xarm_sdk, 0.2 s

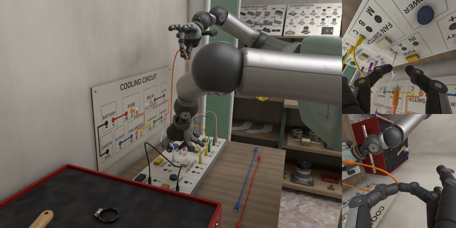R 513 -194 480, 29 86 -42, 14 39 91, 0, tips 0 -9 129, 23 77 145, 0 5 132, -23 78 145. L 528 -169 122, 17 -52 -83, 89 44 -9, 24, tips 0 22 145, 23 -102 129, 0 -20 147, -23 -102 130. Base. Camera 463 770 544, 8 -95 -29, -100 -9 1
right.set_servo_cartesian([512.7, -194.3, 480.0, 114.6, -0.3, 161.2])
right.set_gripper_position(0)
right.move_thumb(0.0, -9.3, 129.3)
right.move_index(23.0, 77.3, 145.2)
right.move_middle(0.0, 4.6, 132.5)
right.move_ring(-23.0, 77.9, 144.8)
left.set_servo_cartesian([528.0, -168.8, 122.2, -173.8, 33.0, 119.8])
left.set_gripper_position(163)
left.move_thumb(0.0, 21.5, 145.0)
left.move_index(23.0, -102.0, 129.0)
left.move_middle(0.0, -20.3, 146.6)
left.move_ring(-23.0, -102.1, 129.6)
base.move(0.0, 0.0, 0.0)

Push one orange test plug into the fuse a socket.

right.set_servo_cartesian([512.6, -194.4, 480.1, 114.6, -0.3, 161.2])
right.set_gripper_position(1)
right.move_thumb(0.0, -1.5, 123.8)
right.move_index(23.0, 78.1, 145.0)
right.move_middle(0.0, -10.8, 121.7)
right.move_ring(-23.0, 78.0, 144.8)
left.set_servo_cartesian([528.0, -168.9, 122.2, -173.8, 33.0, 119.8])
left.move_thumb(0.0, 21.4, 145.1)
left.move_index(23.0, -101.3, 129.6)
left.move_middle(0.0, -20.6, 145.8)
left.move_ring(-23.0, -102.7, 129.7)
base.move(0.0, 0.1, 0.0)
